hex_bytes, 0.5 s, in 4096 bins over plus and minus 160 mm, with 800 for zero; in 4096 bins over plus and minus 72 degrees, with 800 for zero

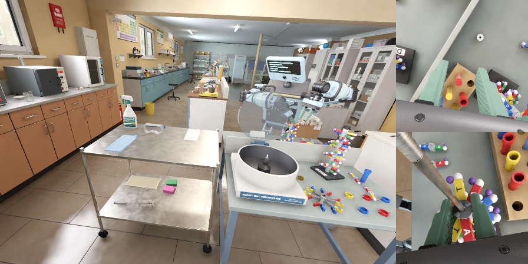R 792 411 1253, 68 73 -3, -5 0 -100, 23. L 724 310 1046, -25 97 -6, -25 -1 97, 36. Base. Camera 618, 2 40 92, 100 -6 0

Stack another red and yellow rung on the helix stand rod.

800800800800800800AC6800800800800800800AC6800800800
